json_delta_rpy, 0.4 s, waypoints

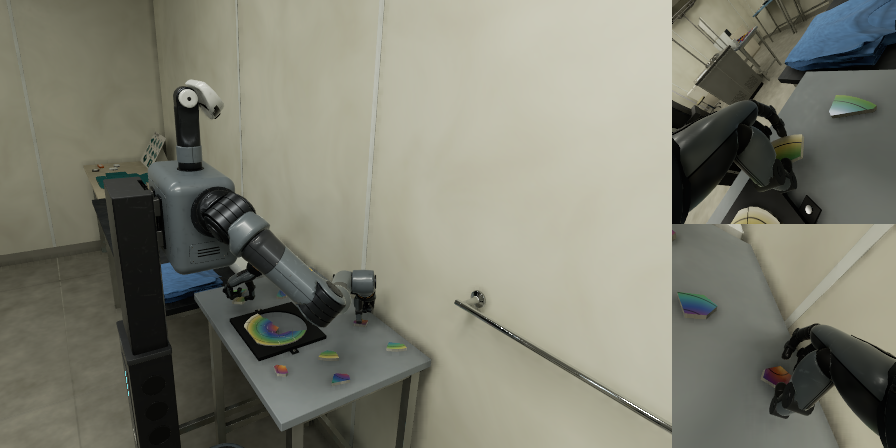R 566 -110 29, -1 1 -100, 70 71 0, 22, tips 17 20 108, 26 73 109, 6 44 75, -13 40 67. L 233 176 40, -1 -1 -100, 88 -47 0, 19, tips 16 -21 108, 26 -70 109, 6 -44 68, -13 -42 60. Base. Camera -241 -1179 854, 51 79 -34, 85 -53 4

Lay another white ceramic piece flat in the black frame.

{"right": {"position": {"x": 7.9, "y": -2.2, "z": -10.3}, "rotation": {"roll": 0.0, "pitch": -0.5, "yaw": -2.6}, "thumb": {"thumb_x": -0.1, "thumb_y": -0.1, "thumb_z": 0.0}, "index": {"index_x": -0.1, "index_y": 0.0, "index_z": 0.0}, "middle": {"middle_x": 0.0, "middle_y": 0.3, "middle_z": -0.1}, "ring": {"ring_x": -0.2, "ring_y": 0.3, "ring_z": -1.5}}, "left": {"position": {"x": 51.0, "y": -74.9, "z": -0.7}, "rotation": {"roll": 0.2, "pitch": -0.3, "yaw": -43.4}, "grip": 0.05, "thumb": {"thumb_x": 4.1, "thumb_y": -16.0, "thumb_z": -4.9}, "index": {"index_x": -1.0, "index_y": 16.0, "index_z": -6.9}, "middle": {"middle_x": 0.0, "middle_y": -0.5, "middle_z": -1.1}, "ring": {"ring_x": 0.0, "ring_y": 0.0, "ring_z": -0.4}}}
